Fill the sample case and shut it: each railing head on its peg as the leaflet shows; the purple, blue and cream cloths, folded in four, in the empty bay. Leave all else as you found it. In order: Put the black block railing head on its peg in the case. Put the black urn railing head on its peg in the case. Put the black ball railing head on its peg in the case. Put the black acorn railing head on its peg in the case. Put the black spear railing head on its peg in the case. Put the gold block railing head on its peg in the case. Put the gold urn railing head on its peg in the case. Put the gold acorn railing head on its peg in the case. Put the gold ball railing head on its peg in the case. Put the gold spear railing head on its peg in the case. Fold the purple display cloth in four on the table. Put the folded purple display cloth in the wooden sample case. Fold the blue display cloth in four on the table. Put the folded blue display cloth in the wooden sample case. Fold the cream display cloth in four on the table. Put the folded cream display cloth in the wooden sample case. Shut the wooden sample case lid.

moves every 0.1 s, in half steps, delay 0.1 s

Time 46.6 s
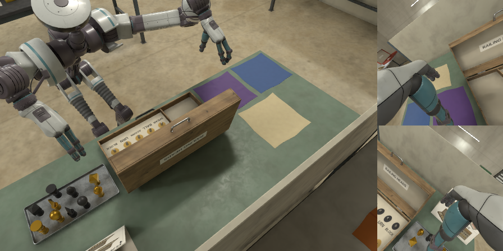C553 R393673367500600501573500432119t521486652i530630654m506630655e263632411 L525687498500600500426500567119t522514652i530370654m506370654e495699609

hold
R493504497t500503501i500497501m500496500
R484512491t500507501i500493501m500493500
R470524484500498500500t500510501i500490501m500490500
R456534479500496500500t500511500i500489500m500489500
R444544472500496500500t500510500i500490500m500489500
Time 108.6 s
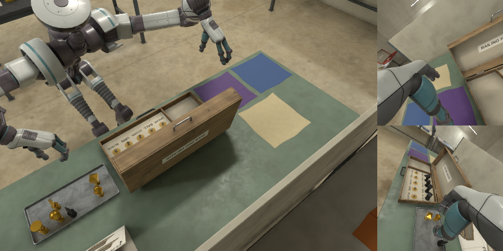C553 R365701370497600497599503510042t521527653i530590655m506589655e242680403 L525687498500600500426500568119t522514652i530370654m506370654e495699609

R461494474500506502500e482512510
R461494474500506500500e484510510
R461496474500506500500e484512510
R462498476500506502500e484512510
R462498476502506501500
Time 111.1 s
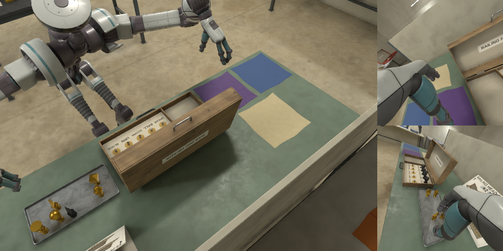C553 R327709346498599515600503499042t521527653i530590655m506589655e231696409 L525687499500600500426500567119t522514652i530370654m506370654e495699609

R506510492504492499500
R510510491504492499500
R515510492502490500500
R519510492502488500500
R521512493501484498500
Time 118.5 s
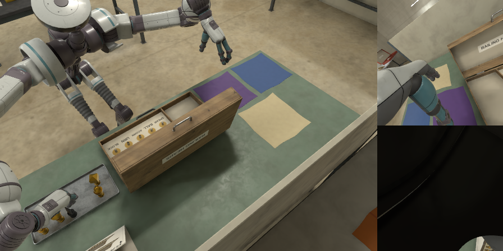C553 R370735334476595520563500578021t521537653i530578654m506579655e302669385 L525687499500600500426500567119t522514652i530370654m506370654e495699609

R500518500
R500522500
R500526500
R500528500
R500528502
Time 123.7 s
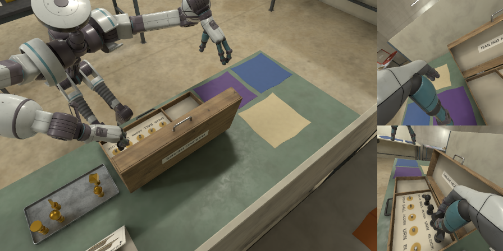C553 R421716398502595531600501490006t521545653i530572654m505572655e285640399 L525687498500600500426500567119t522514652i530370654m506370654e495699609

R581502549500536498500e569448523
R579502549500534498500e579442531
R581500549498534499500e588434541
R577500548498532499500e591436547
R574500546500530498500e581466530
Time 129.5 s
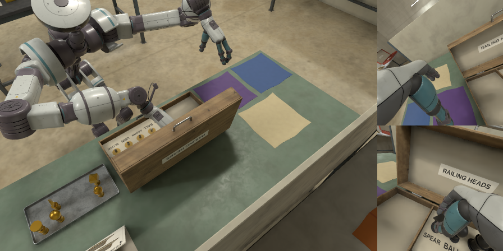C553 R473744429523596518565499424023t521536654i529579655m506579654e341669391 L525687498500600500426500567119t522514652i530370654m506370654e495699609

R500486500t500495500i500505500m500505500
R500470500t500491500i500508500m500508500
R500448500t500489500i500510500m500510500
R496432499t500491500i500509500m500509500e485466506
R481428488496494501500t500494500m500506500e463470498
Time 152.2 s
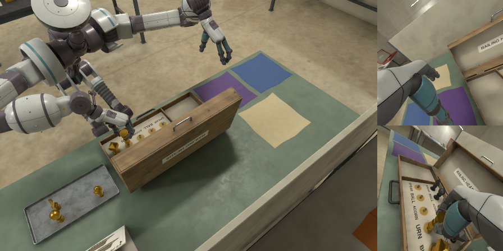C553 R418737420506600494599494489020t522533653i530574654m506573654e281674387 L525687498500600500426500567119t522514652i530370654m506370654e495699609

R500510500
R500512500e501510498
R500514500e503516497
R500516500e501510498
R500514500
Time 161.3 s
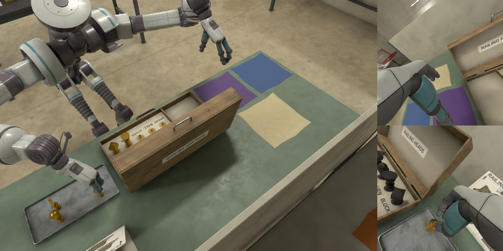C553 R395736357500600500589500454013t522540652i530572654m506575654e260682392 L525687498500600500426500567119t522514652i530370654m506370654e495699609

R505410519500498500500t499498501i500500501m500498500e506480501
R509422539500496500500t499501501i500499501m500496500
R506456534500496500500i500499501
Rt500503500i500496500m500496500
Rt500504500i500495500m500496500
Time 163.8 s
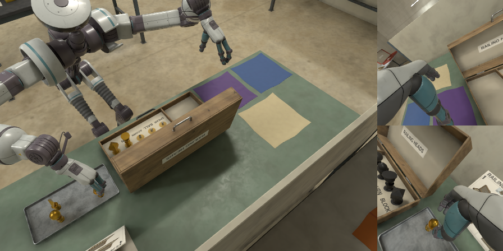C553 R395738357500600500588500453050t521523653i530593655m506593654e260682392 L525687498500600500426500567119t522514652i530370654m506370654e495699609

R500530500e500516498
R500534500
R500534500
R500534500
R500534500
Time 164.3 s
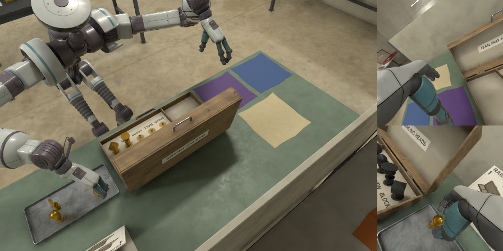C553 R395747357500600500588500453050t521523653i530593655m506593654e260685392 L525687498500600500426500567119t522514652i530370654m506370654e495699609

R500532500
R500526500
R500518500
R500512500
hold
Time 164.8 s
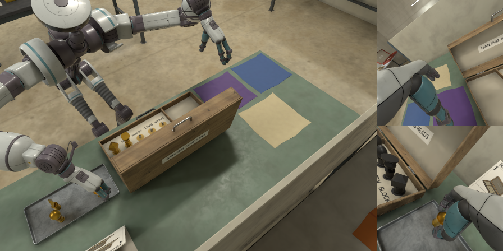C553 R395754357500600500588500453050t521523653i530593655m506593654e260687392 L525687498500600500426500567119t522514652i530370654m506370654e495699609

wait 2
Rt500504500i500497500m500498500
Rt500507500i500494500m500495500
hold
Rt500505500i500494500m500495500
Rt500504500i500494500m500495500
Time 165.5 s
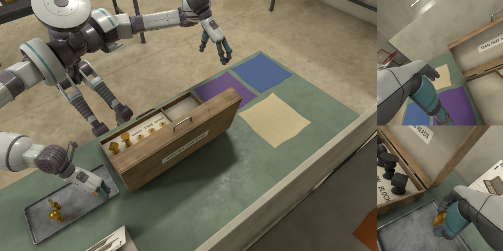C553 R395754357500600500588500453040t521528653i530588655m506589654e260687392 L525687498500600500426500567119t522514652i530370654m506370654e495699609

Rt500504500i500494500m500495500
Rt500505500i500494500m500495500
Rt500505500i500494500m500495500
Rt500499500i500494500m500495500
Rt500498500i500494500m500495500
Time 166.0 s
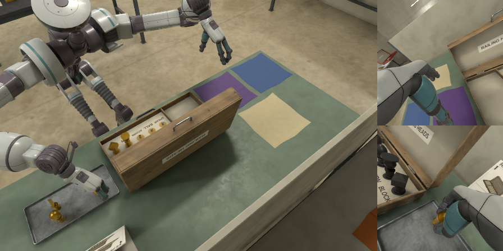C553 R395754357500600500588500453026t521534654i530579655m506582654e260687392 L525687498500600500426500567119t522514652i530370654m506370654e495699609

Ri500499500m500495500
Rm500495500
Rm500495500
Rm500495500
Rt500504499i500497499m500500499
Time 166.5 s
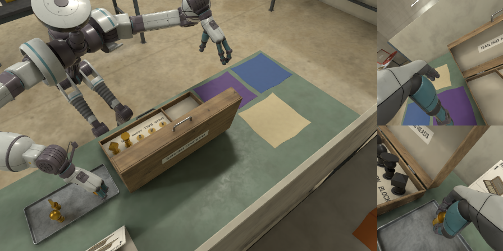C553 R395754357500600500588500453023t521532654i530576655m506574655e260687392 L525687498500600500426500567119t522514652i530370654m506370654e495699609

Rt500508498i500495498m500500499
Rt501511498i500493498m500499499
Rt501511498m500497499
Ri500493498m500496499
hold
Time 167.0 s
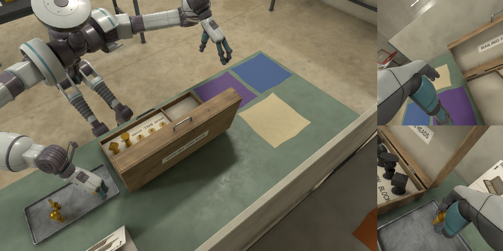C553 R395754357500600500588500453019t521535653i530575654m506574654e260687392 L525687498500600500426500567119t522514652i530370654m506370654e495699609

hold
R500486500
R500468500
R500446500t501510498i499493498
R500428502t501512498i499492498m500496498
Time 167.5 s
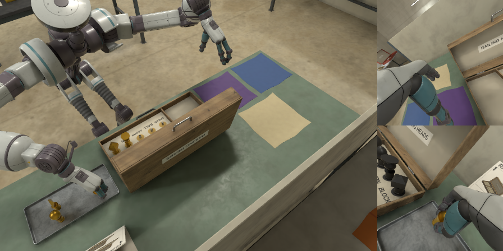C553 R395752357500600500588500453019t521535653i530574654m506574655e260686392 L525687498500600500426500567119t522514652i530370654m506370654e495699609

R500412500t501513497i499491497e499484502
R501406504m501495498e499484502
R503410522500498500500i500490497
R508420545500496500500
R512450571500494502500
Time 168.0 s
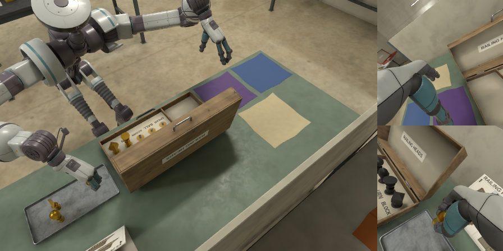C553 R395730359501600500589500454018t521535653i530574655m506574655e260682393 L525687498500600500426500567119t522514652i530370654m506370654e495699609

R517478591500494502500
R523496597500492500500
R528498596500492500500e519492494
R536500592502490500500
R544500590502490500500
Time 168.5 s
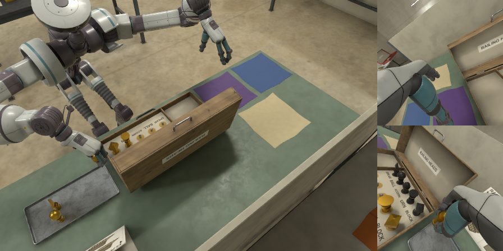C553 R400723381500600499591500459018t521535653i531574655m506574655e262678392 L525686498500600500426500567119t522514652i530370654m506370654e495699609

R549498587502490500500
R553498586500490502500e560476484
R556498583500490500500
R558500581502490500500
R557498579502490500500
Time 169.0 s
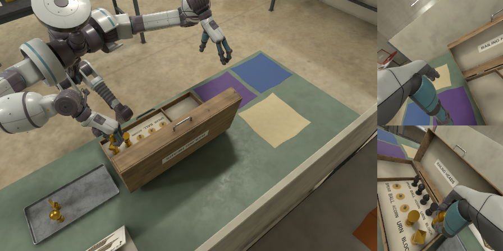C553 R414723405500600500595500468018t521535653i531574655m506574655e276671389 L525687499500600500426500567119t522514652i530370654m506370654e495699609

R556498581502490500500e576472493
R556502583500490500500e583478493
R555512578500492498500e579484494
R539542555501494498500
R521570528502496500500
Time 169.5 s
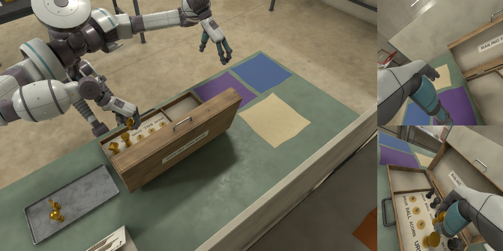C553 R429724427500600500597500476018t521535653i531574655m506574655e298664387 L525686499500600500426500567119t522514652i530370654m506370654e495699609

R504578509
R499568502e508536490
R498550500e504530493
R500534500
R500514500
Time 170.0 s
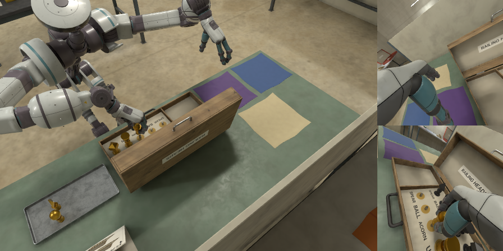C553 R432742431500600501598501478018t521535653i531574655m506574655e304670385 L525687498500600500426500567119t522514652i530370654m506370654e495699609

R500504500
hold
hold
R500498500498500499500
R498500500495500497500
R498500500495500497500
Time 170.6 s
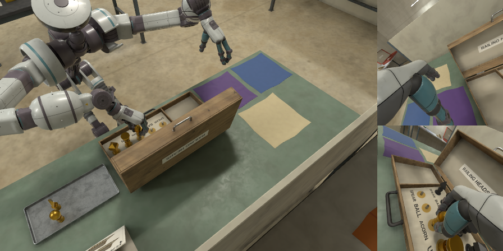C553 R432744431500600500598500478018t521535653i531574655m506574655e304671385 L525687498500600500426500567119t522514652i530370654m506370654e495699609

R498502499495500497500
R500504500t502513497
R500506500
R500510500
R500512500
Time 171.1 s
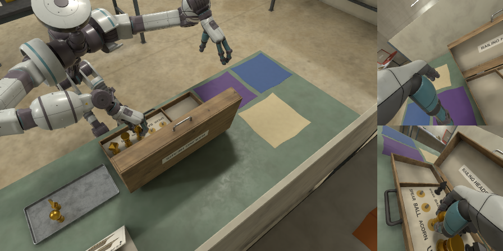C553 R432746430502600497598497478018t521535653i531574655m506574655e304672385 L525687498500600500426500567119t522514652i530370654m506370654e495699609

R500514500
R500514500
R500514500
R500514500
R498510500
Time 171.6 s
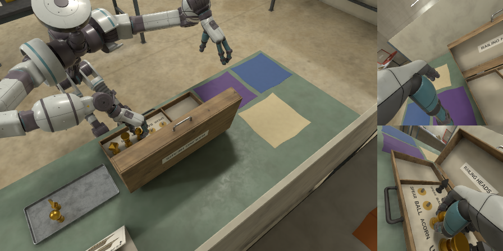C553 R432750430502600497598497478018t522535653i531574655m506574655e304673384 L525687498500600500426500567119t522514652i530370654m506370654e495699609

R498506500
R500504500
hold
R500502500
hold
R500504500t502510498i499493498m500496498
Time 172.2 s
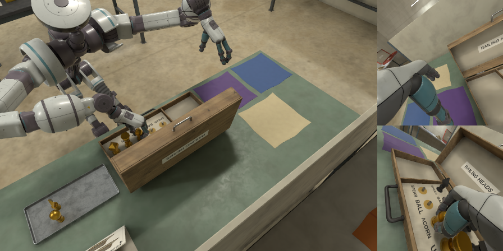C553 R432751430502600497598497478018t522535653i531574655m506573654e305674384 L525687498500600500426500567119t522514652i530370654m506370654e495699609

Rt501503499i500498499m500499499
Rt500499500i500501500m500501500
hold
Rt499499500i500501500m500501500
Rt500499500i500501500m500502500
Rt500497500i500504500m500504500
Rt500494500i500509500m500509500
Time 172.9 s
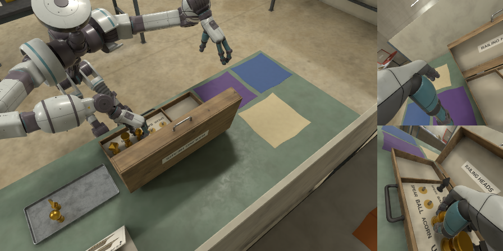C553 R432752430502600497598497478021t522533653i531575655m506575654e305674384 L525687499500600500426500567119t522514652i530370654m506370654e495699609

Rt500492500i500512500m500512500
Rt500490500i499513500m500513500
Rt500490500i499511500m500512500
Rt500494500
Rt500498500
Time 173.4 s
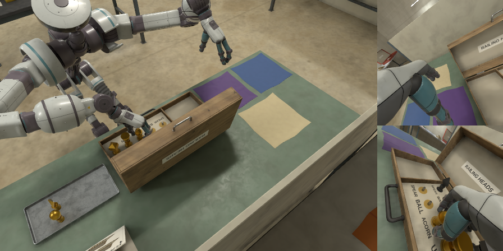C553 R432752430502600497598497478048t522522653i530591655m506591654e305674384 L525687498500600500426500567119t522514652i530370654m506370654e495699609

Rt500501500
hold
hold
R500486500
R500468500e492488502
R500448500e491482504
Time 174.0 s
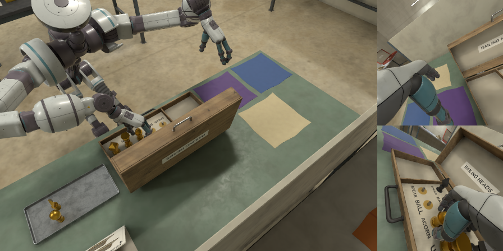C553 R432750430502600497597497478053t522521653i530594655m506595654e305674384 L525687498500600500426500567119t522514652i530370654m506370654e495699609

R500434500e489472507
R500418498e486462509
R494412491e478462511
R473434465e451482509
R453466437500498502500e425512505
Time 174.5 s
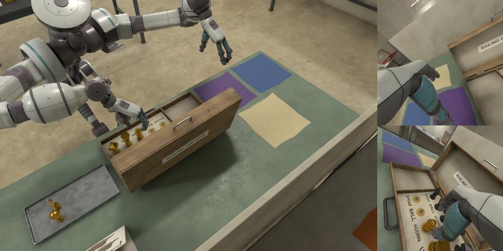C553 R431730429502600497598497478053t522521653i530594655m506595654e301666386 L526687499500600500426500568119t522514652i530370654m506370654e495699609

R443488421
R440498417
R440500419500498500500
R441500421e419538513
R440498419500498502500
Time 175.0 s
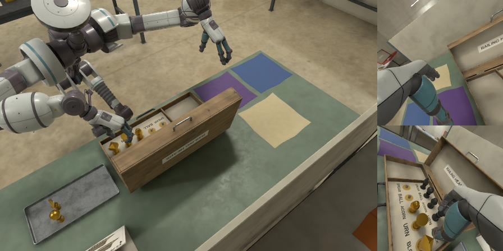C553 R415728408502600497598497480053t522521653i530594655m506595654e278671388 L525687498500600500426500568119t522514652i530370654m506370654e495699609

R440502417
R442500417500498502500
R442500419
R440500419500498502500e451530518
R440502419
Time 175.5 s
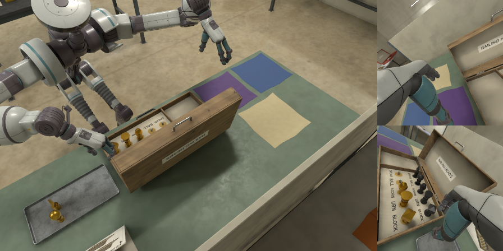C553 R399728386501600498598498482053t522521653i530594655m506595654e260679393 L525686499500600500426500567119t522514652i530370654m506370654e495699609

R440500419
R440498419500498500500
R441500421
R440500419500498502500
R440500419
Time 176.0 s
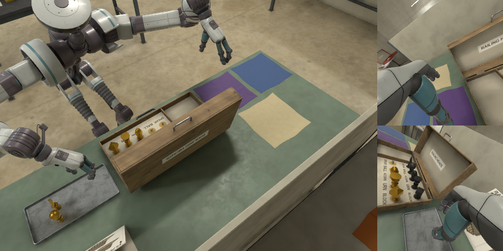C553 R383728364502600499599498484053t522521653i530594655m506595654e249686397 L525686499500600500426500567119t522514652i530370654m506370654e495699608

R440500419500498502500
R440500419
R440500419500498502500
R443500421
R445504424
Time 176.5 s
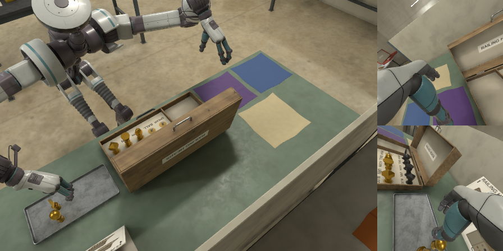C553 R366728342501600500599499486053t522521653i530594655m506595654e244688400 L525686499500600500426500567119t522514652i530370654m506370654e495699608

R457520440500500502500
R470536460
R485540481
R497532495498500500500
hold
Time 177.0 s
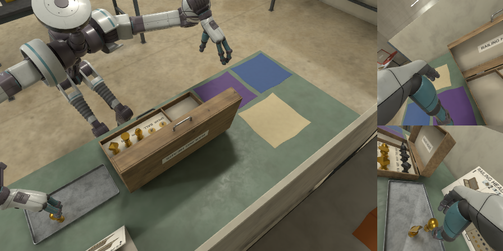C553 R358735331500600501599500486053t522521653i530594655m506595654e244689400 L525687498500600500426500567119t522514652i530370654m506370654e495699608

R500506502
hold
hold
R500506500
R500512500
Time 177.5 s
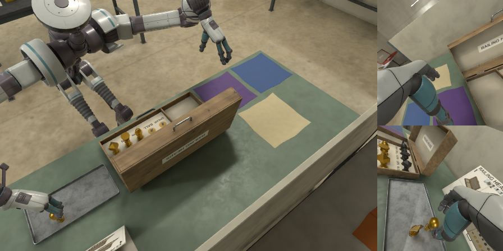C553 R358736331500600500599500486053t522521653i530594655m506595654e244690400 L525686498500600500426500567119t522514652i530370654m506370654e495699608

R500518500
R500524502
R500530502
R500534502
R500532502
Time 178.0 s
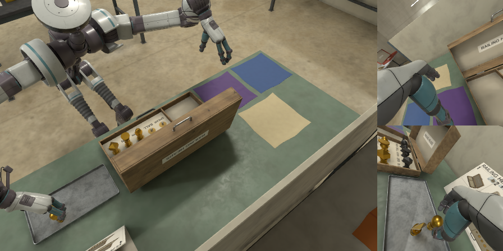C553 R358742331500600500599500486053t522521653i530594655m506595654e244691400 L525687499500600500426500567119t522514652i530370654m506370654e495699608

R498528500
R500518500
R500512500
R500506500
hold
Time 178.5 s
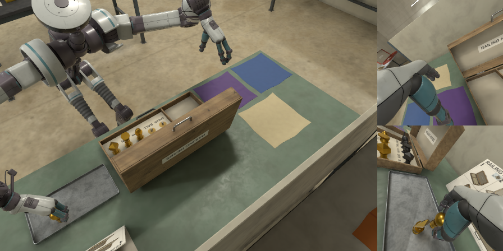C553 R358748331500600500599500486053t522521653i530594655m506595654e243692400 L525687498500600500426500567119t522514652i530370654m506370654e495699608

hold
Rt500502500i500498500m500499500
Rt500506500i500495500m500495500
Ri500495500
Rt500505500i500495500m500495500
Rt500504500i500495500m500495500
Rt500504500i500495500m500495500
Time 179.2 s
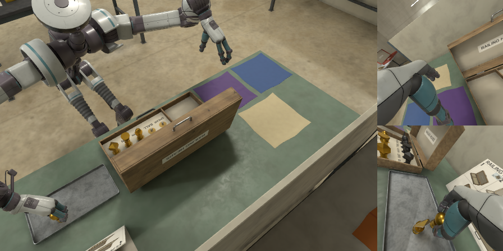C553 R358748331500600500599500486041t522527653i530588655m506589654e243692400 L525687498500600500426500567119t522514652i530370654m506370654e495699608

Rt500504500i500495500m500495500
Rt499505500i500495500m500495500
Rt499500500i500495500m500496500
Ri500499500m500499500
Rt500507499i500496499
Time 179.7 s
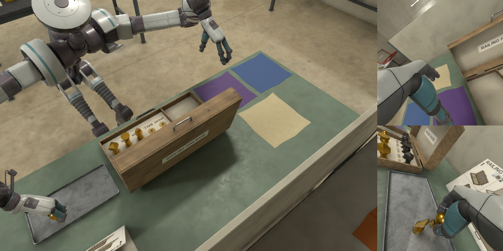C553 R358748331500600500599500486033t521529654i530582655m506583655e243692400 L525687499500600500426500567119t522514652i530370654m506370654e495699608

Rt501514497i500494498m500498499
Rt502518495i500491497m500496498
Rt502516496
Rt501516496i500489497m500494498
Rt501515497
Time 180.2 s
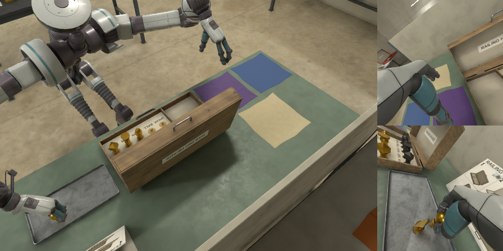C553 R358748331500600500599500486029t522533653i530582654m506583654e243692400 L525687498500600500426500567119t522514652i530370654m506370654e495699608

hold
hold
hold
hold
R500496502
hold
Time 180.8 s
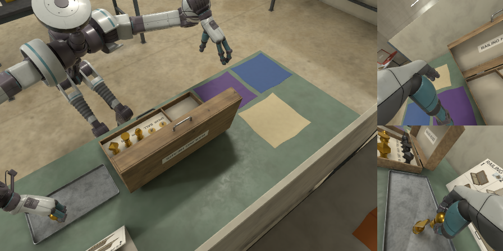C553 R358748331500600500599500486029t522532653i530581654m506583654e243692400 L525687498500600500426500567119t522514652i530370654m506370654e495699608

hold
hold
R500482500
R500466500
R500446500
R500428500
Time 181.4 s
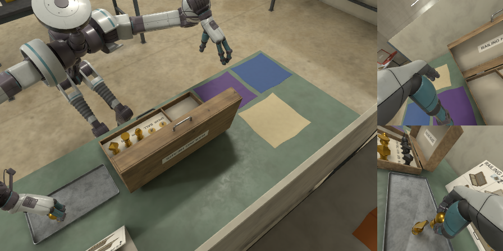C553 R358745331500600500599500486029t522533653i530581654m506583654e243691400 L525687498500600500426500567119t522514652i530370654m506370654e495699608

R500410502
R503402505
R515408519
R531422538500498502500
R547452559
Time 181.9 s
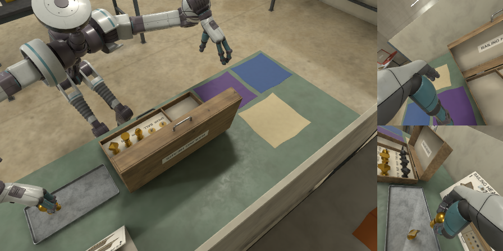C553 R359723333501600500599499486029t522533653i530581654m506583654e245687400 L525686498500600500426500567119t522514652i530370654m506370654e495699608

R558478573500498500500
R561496578500496500500e511498493
R562498580
R562500580
R562496580501498498500
